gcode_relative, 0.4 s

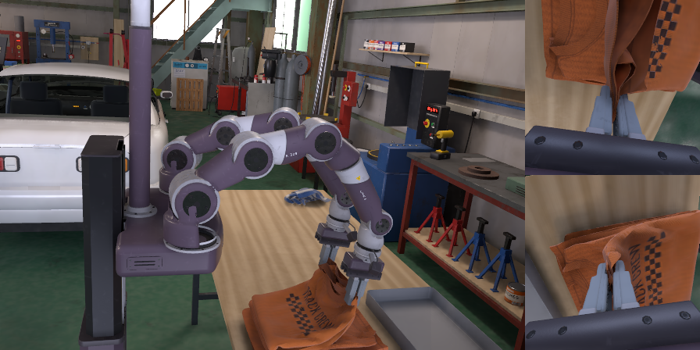R 487 -178 1013, -16 0 -99, -99 0 16, 10. L 485 23 1013, -17 -1 -98, -98 0 17, 9. Base. Camera -44 -1231 1654, 23 93 -27, 97 -22 7

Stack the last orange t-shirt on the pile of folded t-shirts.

T1 G91 G1 X10.8 Y0.0 Z-22.8 A0.3 B0.5 C0.4 S3.3
T2 G91 G1 X10.6 Y-0.2 Z-21.9 A0.0 B0.0 C0.0 S3.2
